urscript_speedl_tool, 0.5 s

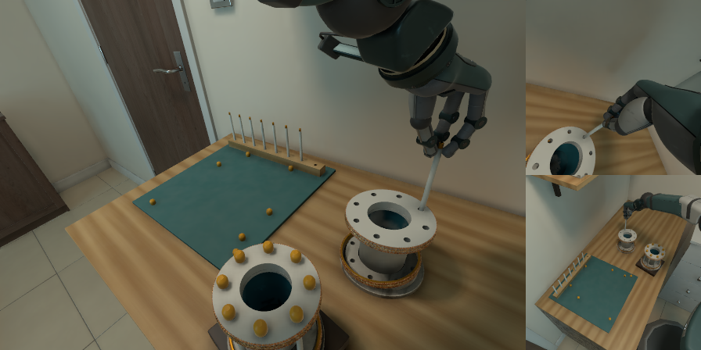R 206 195 310, 11 99 7, 96 -13 25, 0, tips 15 39 124, 21 51 126, 4 54 125. Base. Camera 425, -7 57 82, 99 13 0

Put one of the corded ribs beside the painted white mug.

speedl(in_tool([0.001, -0.006, 0.034, 0.00, 0.00, 0.00]), a=5)
rq_move(255)
set_thumb([0.000, 0.000, 0.000])
set_index([0.000, 0.000, 0.000])
set_middle([0.000, 0.000, 0.000])
set_base([0.000, 0.000, 0.000])
